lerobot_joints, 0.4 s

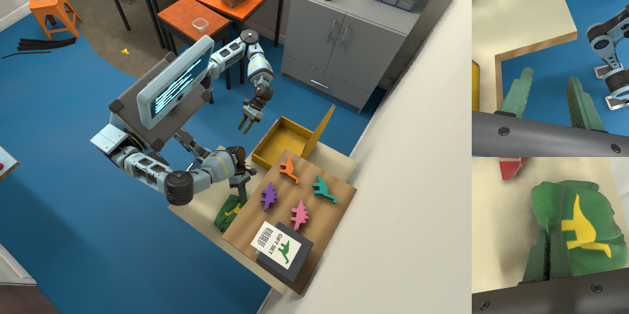R joints 140 2 -117 97 -115 100 83, 571 -65 794, 59 -51 -62, 0 -78 63, 4. L joints 118 87 -92 133 -49 52 -93, 357 218 816, -5 -80 -60, -88 32 -35, 40. Torso joints 255. Base. Camera 801 -372 1936, -30 35 -89, 80 60 -3
{"right_j1.pos": 140.0, "right_j2.pos": 1.7, "right_j3.pos": -116.5, "right_j4.pos": 97.3, "right_j5.pos": -115.3, "right_j6.pos": 99.6, "right_j7.pos": 82.6, "right_grip.pos": 3, "left_j1.pos": 118.3, "left_j2.pos": 87.3, "left_j3.pos": -92.3, "left_j4.pos": 132.9, "left_j5.pos": -49.4, "left_j6.pos": 52.1, "left_j7.pos": -93.3, "left_grip.pos": 36, "t1.pos": 255.1, "forward.pos": 0.0, "left.pos": 0.0, "turn_left.pos": 0.0}

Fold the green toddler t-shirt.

{"right_j1.pos": 140.0, "right_j2.pos": 1.5, "right_j3.pos": -116.5, "right_j4.pos": 97.0, "right_j5.pos": -115.1, "right_j6.pos": 99.9, "right_j7.pos": 82.2, "right_grip.pos": 17, "left_j1.pos": 118.3, "left_j2.pos": 87.3, "left_j3.pos": -92.4, "left_j4.pos": 132.9, "left_j5.pos": -49.4, "left_j6.pos": 52.1, "left_j7.pos": -93.3, "left_grip.pos": 36, "t1.pos": 255.1, "forward.pos": 0.0, "left.pos": 0.0, "turn_left.pos": 0.0}
